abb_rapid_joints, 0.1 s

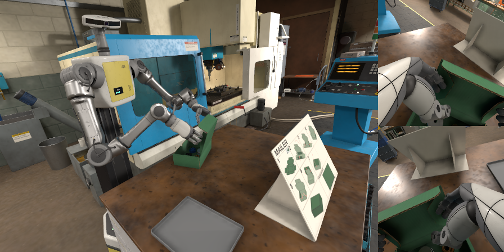R joints 15 18 -29 121 9 -80 97, 601 -93 1027, 24 71 -66, 80 -54 -28, 36, tips 14 25 134, 25 77 136, 6 77 135, -11 77 131. L joints 26 31 -45 119 14 -73 114, 608 50 1028, 18 -72 -67, -84 -46 28, 35, tips 14 -25 134, 25 -76 135, 7 -77 135, -12 -77 131. Torso joints 875. Base. Camera 867 -887 1404, -33 87 -36, 94 32 -9
T_ROB_R: MoveAbsJ [14.8,17.7,-28.6,121.2,8.9,-80.0,97.5], vmax, fine, tool0;
T_ROB_R: g_MoveTo 36.0;
T_ROB_R: Set_thumb [14.3,24.7,134.0];
T_ROB_R: Set_index [25.0,76.9,135.7];
T_ROB_R: Set_middle [6.2,76.9,135.4];
T_ROB_R: Set_ring [-11.5,77.0,131.1];
T_ROB_L: MoveAbsJ [25.6,30.5,-45.1,119.1,13.9,-72.8,114.3], vmax, fine, tool0;
T_ROB_L: g_MoveTo 35.2;
T_ROB_L: Set_thumb [14.4,-25.0,133.9];
T_ROB_L: Set_index [24.9,-75.8,135.3];
T_ROB_L: Set_middle [6.5,-76.9,135.5];
T_ROB_L: Set_ring [-11.6,-77.3,131.2];
Set_torso [874.7];
Set_base [0.0,0.0,0.0];

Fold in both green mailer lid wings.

T_ROB_R: MoveAbsJ [14.8,17.6,-28.6,121.1,9.0,-79.9,97.5], vmax, fine, tool0;
T_ROB_R: g_MoveTo 36.6;
T_ROB_R: Set_thumb [14.0,24.2,134.4];
T_ROB_R: Set_index [25.2,77.3,135.9];
T_ROB_R: Set_middle [6.2,77.0,135.4];
T_ROB_R: Set_ring [-11.5,77.1,131.0];
T_ROB_L: MoveAbsJ [25.7,30.5,-45.2,118.9,13.9,-72.7,114.2], vmax, fine, tool0;
T_ROB_L: g_MoveTo 35.4;
T_ROB_L: Set_thumb [14.5,-24.4,133.9];
T_ROB_L: Set_index [25.1,-76.8,135.3];
T_ROB_L: Set_middle [6.5,-77.0,135.4];
T_ROB_L: Set_ring [-11.6,-77.3,131.0];
